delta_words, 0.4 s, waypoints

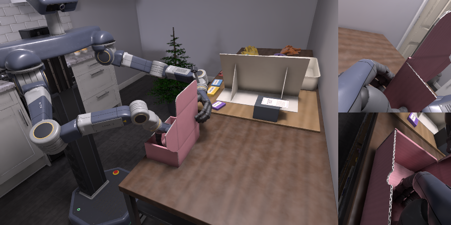R -52 569 719, 4 100 -9, 75 3 67, 36, tips 15 21 124, 21 71 124, 4 73 125, -13 73 122, -27 75 110. L 63 454 767, -65 44 -62, -69 0 72, 39, tips 16 -18 125, 21 -72 125, 4 -72 125, -12 -73 121, -28 -75 109. Base. Camera 587, -4 49 87, 100 8 0

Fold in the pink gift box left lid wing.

R left 2 down 20 near 2 tipnear 2 tipleft 2 open 11t501499501i501522501r500500500l500501500 L right 5 down 2 near 5 tipaway 0 close 4t500499500i500500500m500507500r500509500l500509500 B500500500
